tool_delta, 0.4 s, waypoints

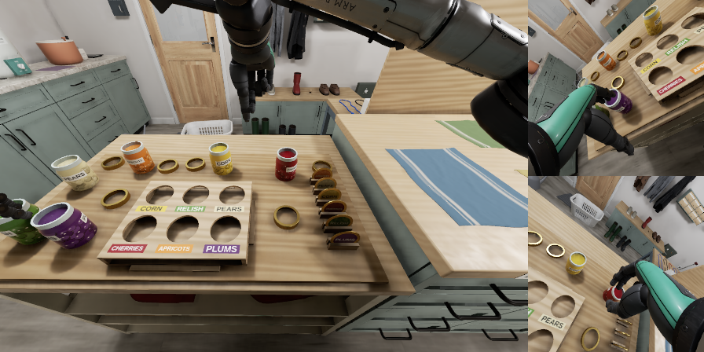R -36 146 377, 0 100 0, 1 0 100, 29, tips 15 24 124, 24 68 126, 6 68 125, -10 40 66, -21 39 60. L -445 265 135, 0 100 0, 0 0 -100, 96, tips 15 12 123, 21 -106 124, 4 -106 125, -13 -107 122, -28 -104 102. Base. Head 0 30. Camera 434, 0 67 75, 100 0 0

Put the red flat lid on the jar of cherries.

R500500500500500500490t500505499i500496500m500497499r500501499l500500499 L523463504506516505500 B500500500
